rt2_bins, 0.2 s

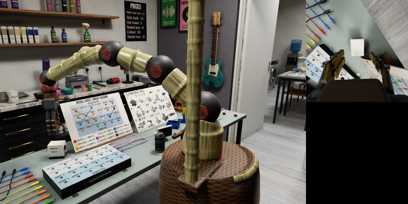R 794 225 166, -1 0 -100, 72 -70 -1, 84. Base. Camera -335 765 629, 61 -74 -27, -77 -63 -1

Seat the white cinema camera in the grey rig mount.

0 129 128 107 128 128 128 93 128 128 128
